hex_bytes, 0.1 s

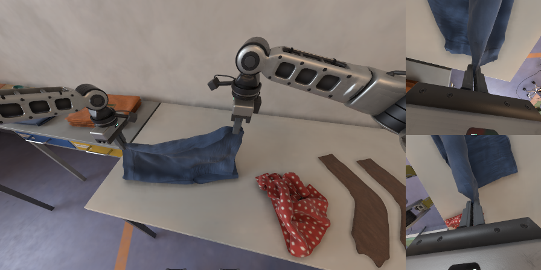R 106 304 321, 0 100 -1, 21 0 98, 4. L -307 414 345, 1 100 -1, -16 0 -99, 5. Base. Head 0 46. Camera 1345, 0 72 70, 100 0 0

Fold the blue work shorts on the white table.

81487483A800800800FFF8057D1827800800800FA9800800800800800
